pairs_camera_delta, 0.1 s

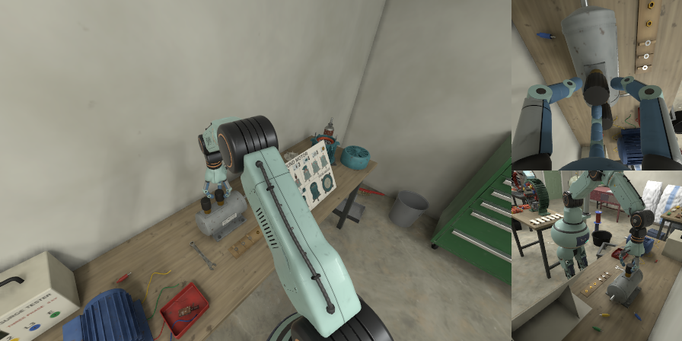R -161 97 878, 1 79 62, 6 62 -78, 49, tips 0 -33 147, 28 16 147, -28 16 146. Base. Camera 826, 0 -78 -62

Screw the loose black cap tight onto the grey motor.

position x=+0 y=+0 z=+0 rotation rx=+0.0 ry=+0.2 rz=+0.2 grip=-7 thumb thumb_x=+0 thumb_y=+6 thumb_z=+0 index index_x=-5 index_y=-3 index_z=+0 middle middle_x=+4 middle_y=-2 middle_z=+0 | base forward=+0 left=+0 turn_left=+0.0
